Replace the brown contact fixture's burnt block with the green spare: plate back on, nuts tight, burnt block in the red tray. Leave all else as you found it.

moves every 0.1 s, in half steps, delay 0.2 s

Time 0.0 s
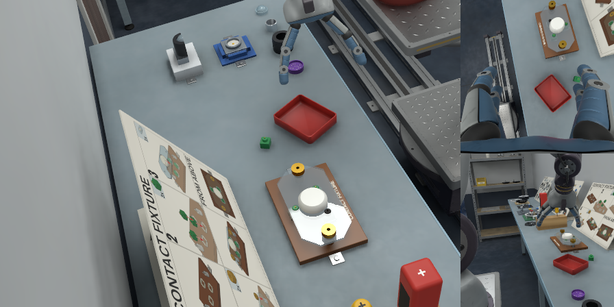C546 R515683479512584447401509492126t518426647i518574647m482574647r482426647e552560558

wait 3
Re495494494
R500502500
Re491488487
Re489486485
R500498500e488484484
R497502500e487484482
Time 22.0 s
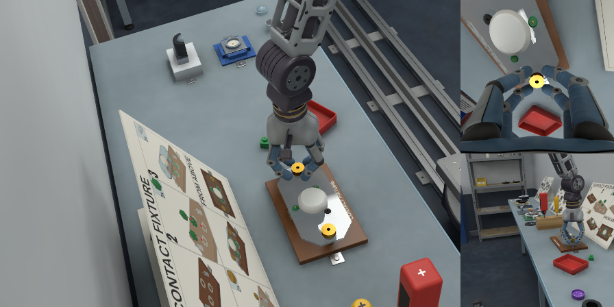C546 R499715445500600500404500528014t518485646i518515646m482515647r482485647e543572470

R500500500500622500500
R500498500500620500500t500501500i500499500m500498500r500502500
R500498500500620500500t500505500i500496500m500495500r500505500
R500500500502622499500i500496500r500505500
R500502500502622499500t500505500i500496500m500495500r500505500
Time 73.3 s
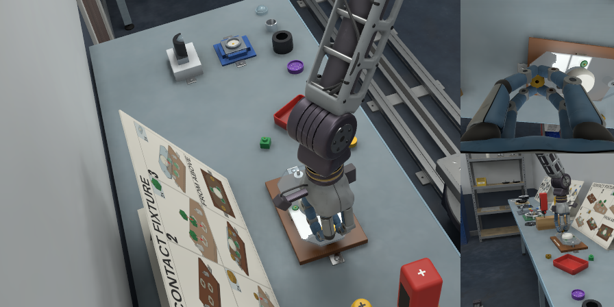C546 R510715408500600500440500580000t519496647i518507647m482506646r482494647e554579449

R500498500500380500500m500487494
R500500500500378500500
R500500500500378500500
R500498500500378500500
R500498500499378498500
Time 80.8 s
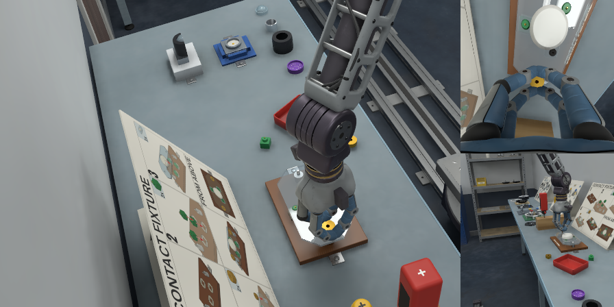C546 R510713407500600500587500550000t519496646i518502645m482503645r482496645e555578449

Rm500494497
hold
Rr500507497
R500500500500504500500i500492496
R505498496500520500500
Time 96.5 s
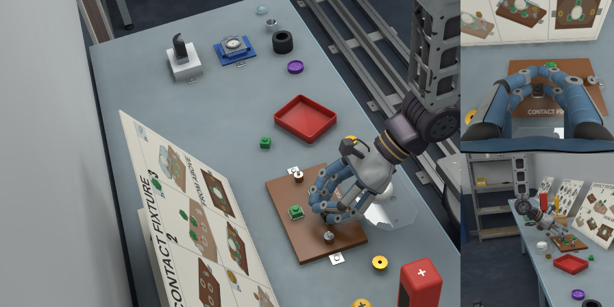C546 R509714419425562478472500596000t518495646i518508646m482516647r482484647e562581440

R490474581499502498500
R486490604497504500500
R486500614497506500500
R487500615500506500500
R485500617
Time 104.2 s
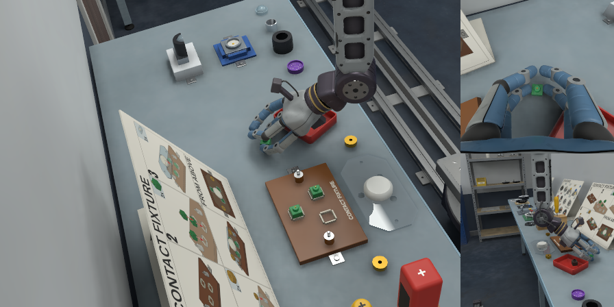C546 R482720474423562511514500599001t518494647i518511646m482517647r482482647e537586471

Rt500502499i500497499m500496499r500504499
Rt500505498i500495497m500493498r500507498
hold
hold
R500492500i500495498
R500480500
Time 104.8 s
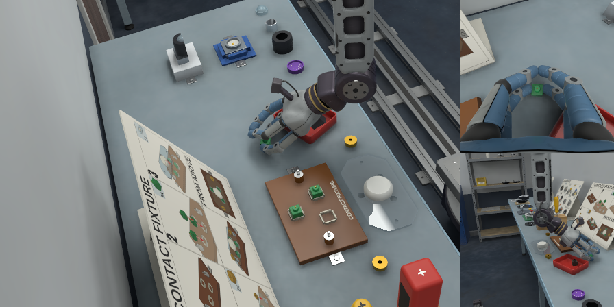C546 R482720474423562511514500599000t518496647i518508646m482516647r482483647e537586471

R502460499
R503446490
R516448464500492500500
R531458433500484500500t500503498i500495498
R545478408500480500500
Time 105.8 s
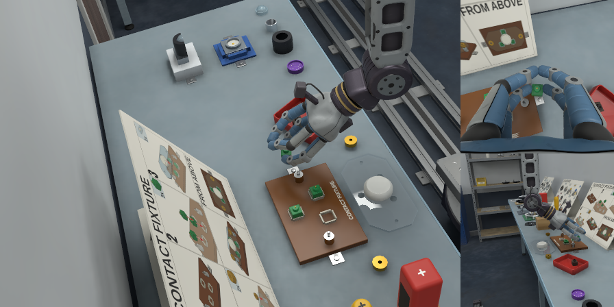C546 R494707449422562497496500600000t518496646i518508646m482516647r482483647e550573457

R548510402500478500500
R539518418499482498500
R524528451499488498500
R509532481
R500528497t500502499
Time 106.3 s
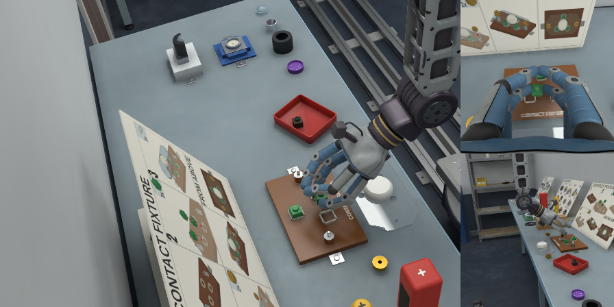C546 R507709422424562481475500597000t518496646i518508646m482516647r482483647e562575443

R499518498
hold
hold
hold
hold
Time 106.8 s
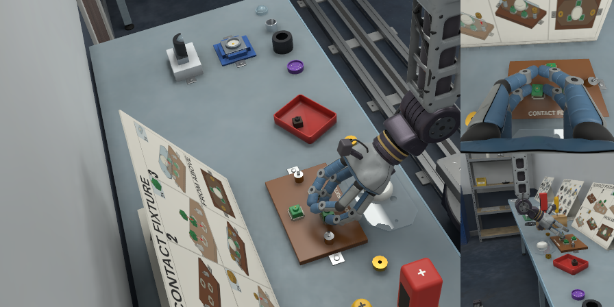C546 R509715419425562479473500596000t518495646i518508646m482516647r482483647e562581441

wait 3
R501502502500492500500
R502504503500486500500
R501506504500488500500
R500506500
R500508500i500497499
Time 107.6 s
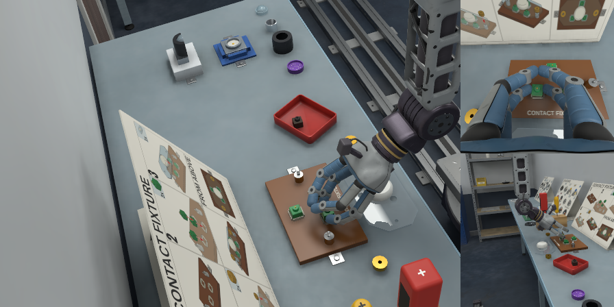C546 R509716419426563474467500594000t518495646i518508646m482516647r482483647e560582442

R500508500
R500506500
R500506500
hold
hold
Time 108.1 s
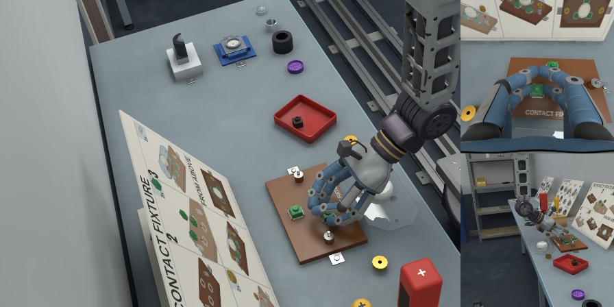C546 R509717419427562473466500594000t518495646i518508646m482516647r482483647e560583442

hold
Rt500500499i500498499m500495498r500505498
Rt500492500i500505500m500499499r500501499
Rt500484500i500513500m500504499r500496499
Rt500483501i500514501m500506500r500495500
Rt500489500m500506500r500495500
Rt500496500
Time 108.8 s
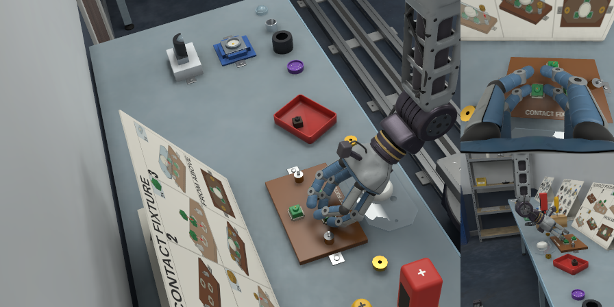C546 R509718419427562473466500594015t518484646i518516646m482518646r482482646e560583442

Rm500501500r500499500
hold
Rt500501500i500499500
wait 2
R500492500
R500482500501500502500t500498500i500502500m500502500r500498500
R501466502t500495500i500506500m500505500r500495500
R505454504502498496500t500491500i500509500m500509500r500491500
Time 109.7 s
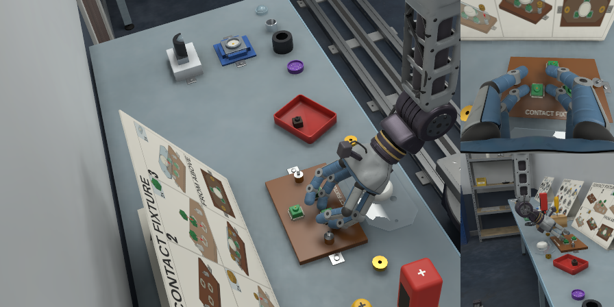C546 R509717419427562473466500594028t518478647i518522647m482522646r482478646e560583442

R523462515509486474500t500490500i500511500m500510500r500490500
R544480527516474454500
R564502538524466438500
R575520542531462431500
R574528545544462434500
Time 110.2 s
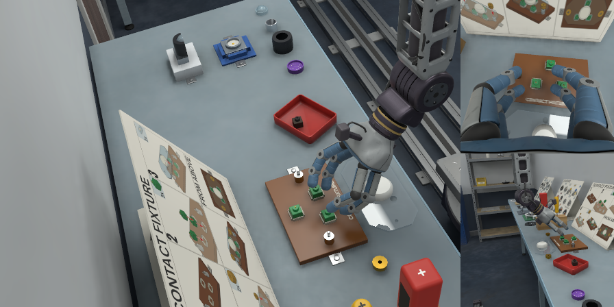C546 R516709423446579471454501589051t518467647i518533647m482533646r482467646e559564452

R569528541550464442500
R555520529540472456500
R536514519526482471500
R519508509514492485500
hold
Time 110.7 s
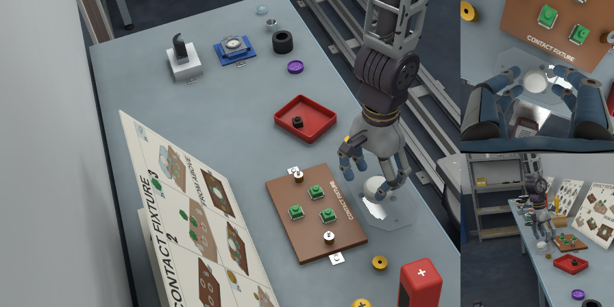C546 R533716434493600494432499573052t518466647i518534647m482534646r482466646e558562455

hold
hold
hold
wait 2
R500506500t500501500i500499500m500499500r500501500
R502512499
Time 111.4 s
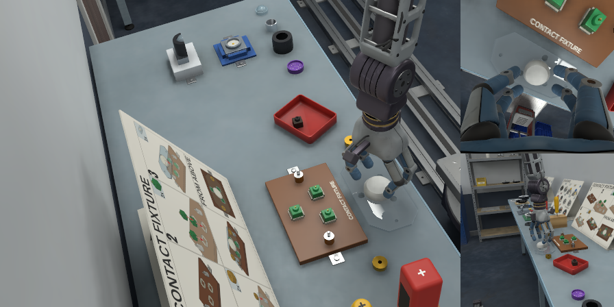C546 R536717435500600500429499571052t518466647i518534647m482534646r482466646e558563454

R500520497
R499526498
R500526500
R500518500
R500512500
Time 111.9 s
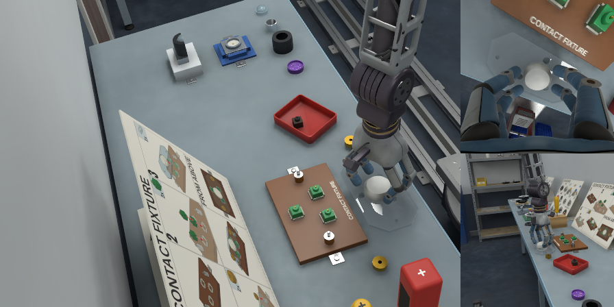C546 R536722435500600501429499571051t518467647i518533647m482533646r482467646e557567453

R500506500
R500506500499500498500
hold
hold
Rr500500501
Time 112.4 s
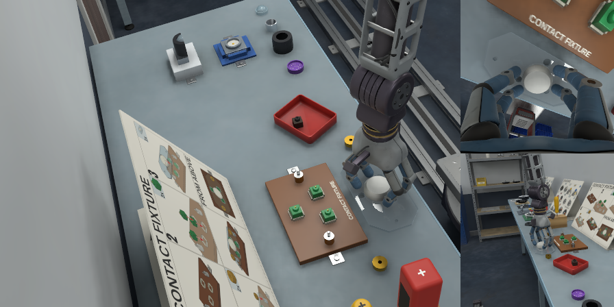C546 R536723435500600500429500571050t518467647i518533646m482533646r482467646e556569453

Rt500502500i500499500m500499500r500501500
R500504500t500505500i500495500m500496500r500505500
Rt500505500
R502502499t500505500m500496500
Rt500505500i500496500m500496500r500504500
Rt500505500i500496500m500500501r500499500
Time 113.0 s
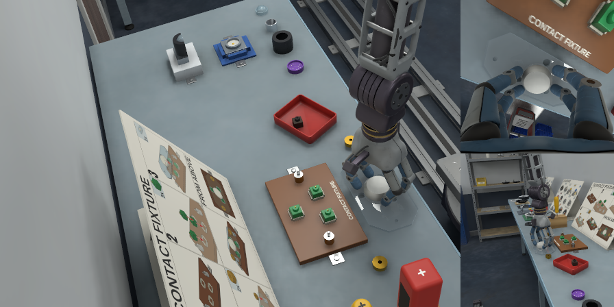C546 R536723435500600500429500571044t518471647i518531646m482530646r482469646e556569453

Rt500501500i500496500
R501502502i500499500
R501496502t500509497i500489497m500487497r500513497
R501484502t500519493i500477492m500475492r500526492
R500466500t500522492i500473490m500471489r500529490
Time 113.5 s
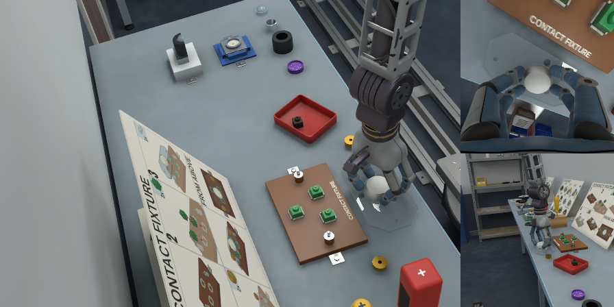C546 R536723435500600500429500571038t518473647i518528646m482530647r482470646e556569453

R496450498
R479444495t500520492i500472489m500470488r500527490
R459448490t499522492i500469488m500467487r500529489
R427466481500498500500m500468487
R405484475r500529488
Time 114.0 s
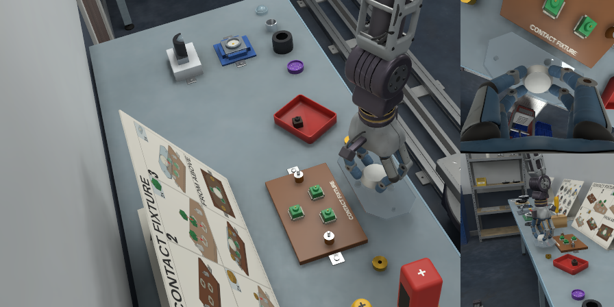C546 R533712434500600500429500571033t519477646i518526646m482528646r482474646e558561456

R394498473
R400502474
R423508479t500522491m500472489
R452512488
R476512495
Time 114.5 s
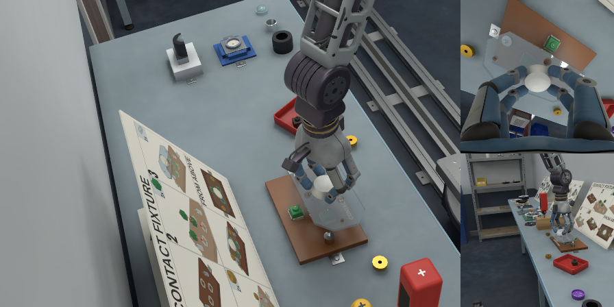C546 R509710427500600500429500570032t519477646i518525646m482525646r482476645e552567459

R493510497
hold
hold
hold
R500500500
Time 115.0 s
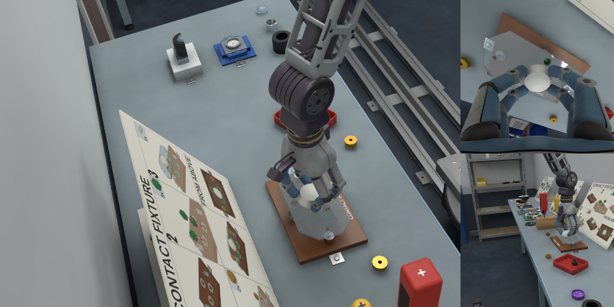C546 R504712426500600500429500570032t520477646i518525646m482525646r482476645e549572459

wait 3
R500500500500498500500
R500502500t498522491i501469487m501472489r501527489
R500506500
R500508500
R500510500
R500512500
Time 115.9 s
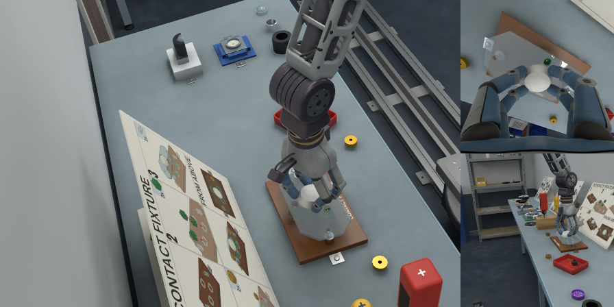C546 R504713426500600500428500570033t519476646i518525646m482525646r482476645e549573459

R500516500
R500520500i501470487m501472489r501527489
R500522500t499522491i500470488m500471488r500528488
R501524502
hold
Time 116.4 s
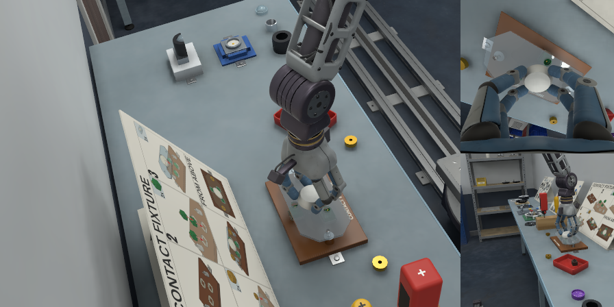C546 R504714426500600500428500570032t519477646i518525645m482525645r482476645e549574459

R501524502
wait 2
R501522502
R501520502
R501514502
R501506502
R501500502
R500496500
R500492500
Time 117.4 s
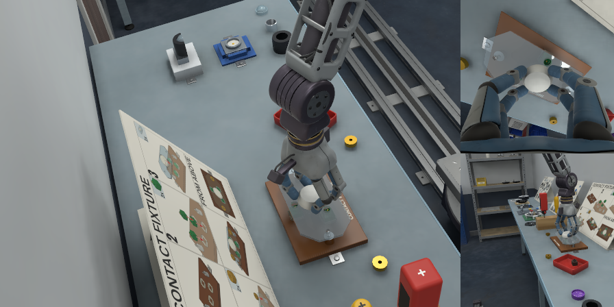C546 R504713426500600500428500569032t519477646i518525646m482525645r482476645e549573459

R500492500
hold
hold
hold
hold
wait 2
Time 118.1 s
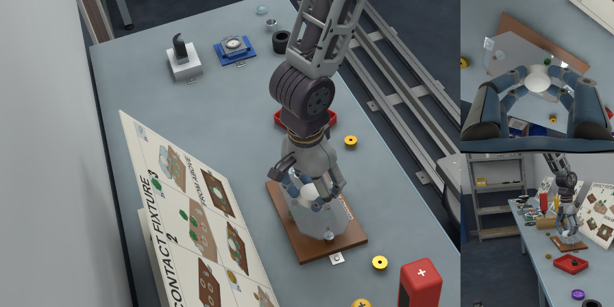C546 R504712426500600500428500569032t519477646i518525646m482525645r482476645e549572459

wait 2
R499502498
R499506498
R500508500
R500510500
R500512500
R500514500
R500520500
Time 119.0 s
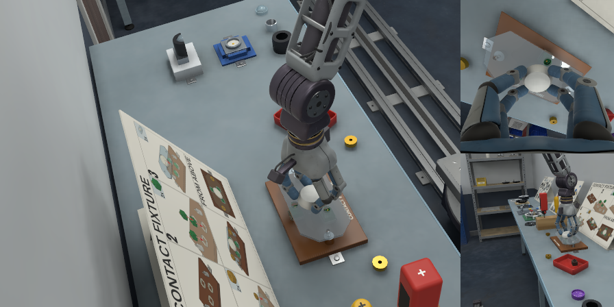C546 R504713426500600500428500569032t519477646i518525646m482525645r482476645e549573459

R500522500
R500524500
hold
hold
hold
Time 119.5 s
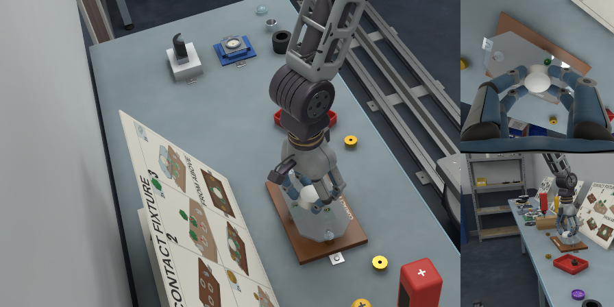C546 R504714426500600500428500569032t519477646i518525645m482525645r482476645e549574459

R500522500
R500518500
R500514500
R500506500
R501500502
R501494502
R500492500
R500492500
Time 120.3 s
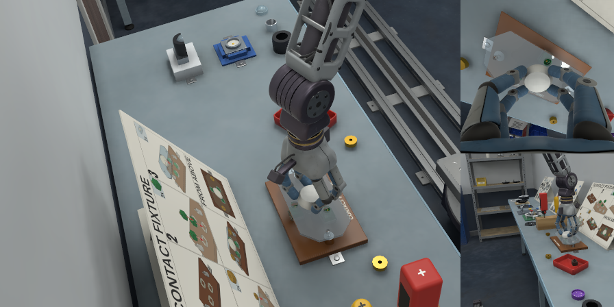C546 R504713426500600500428500569032t519477646i518525646m482525645r482476645e549573459

hold
hold
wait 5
R500502500
R500504500
R500506500
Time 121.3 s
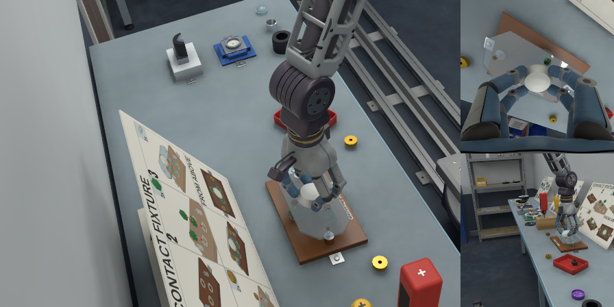C546 R504712426500600500428500569032t519477646i518525646m482525645r482476645e549572459

R498508501
R498510501
R499510498
R499512498
R500516500
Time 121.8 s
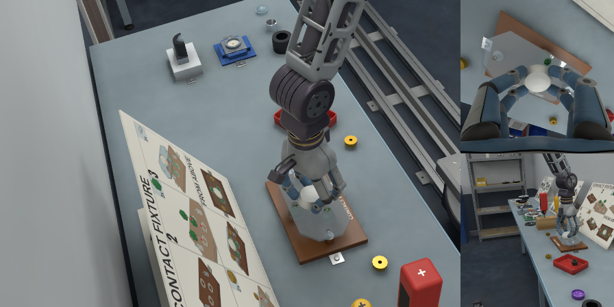C546 R504714426500600500428500569032t519477646i518525646m482525645r482476645e549574459

R500518500
R500520500
hold
hold
R500520500
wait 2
R500518500
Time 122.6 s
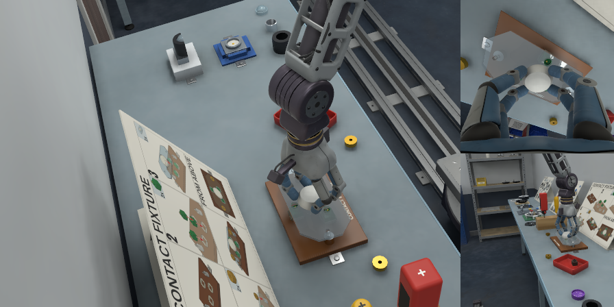C546 R504714426501600500428501569032t519477646i518525646m482525645r482476645e548574459

R500516500
R500510500
R500504500
R500496500
R500492500
R500490500
R500492500
R500494500
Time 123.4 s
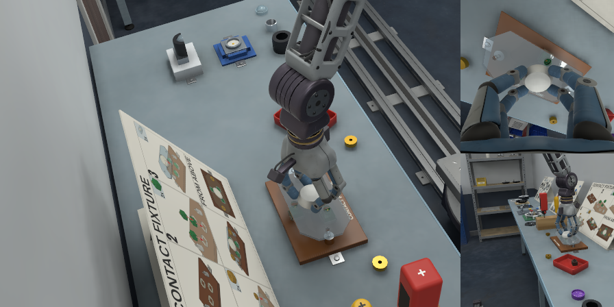C546 R504713426500600500428500569032t519477646i518525646m482525646r482476645e549573459

hold
hold
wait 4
R499500498502500499500
R499500498502500496500
R499500498504500495500
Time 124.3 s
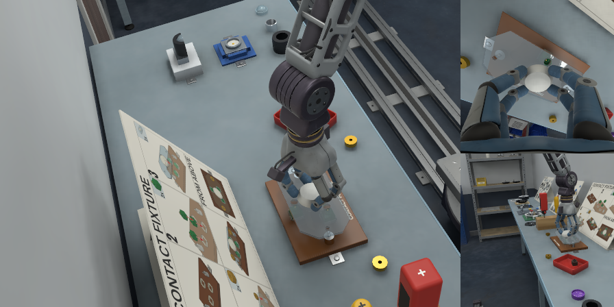C546 R504712426500600500428500569032t519477646i518525646m482525646r482476645e549572459

R499502498505500494500
R498502497504498492500
R499502498504498492500
R499500498504500495500
R499500498502500496500
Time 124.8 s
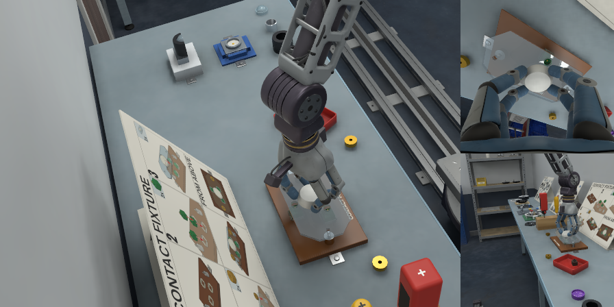C546 R504713426506600504428502569032t519477646i518525646m482525646r482476645e548575459

hold
R500500500502500499500
hold
hold
hold
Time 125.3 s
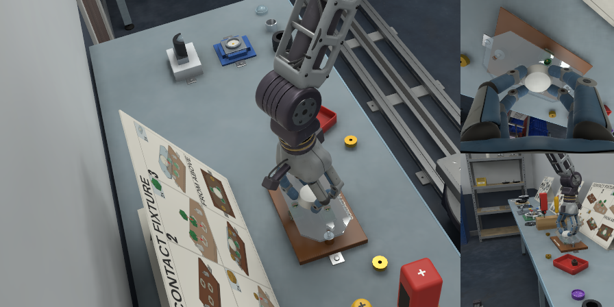C546 R504713426508599506428502569032t519477646i518525646m482525646r482476645e548577458

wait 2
R500500500
R500502500501500502500
R500504497503500500500
R500504497503500500500
R499504498503500500500
R500504500503500500500
R500506500
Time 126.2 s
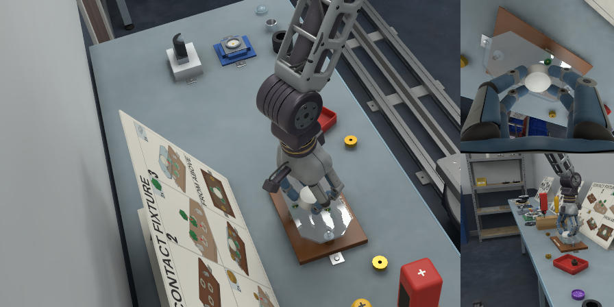C546 R504714426508599508428501569032t519477646i518525646m482525646r482476645e548578458

R500504500
R500506500
R500508500
R500510500
R500512500
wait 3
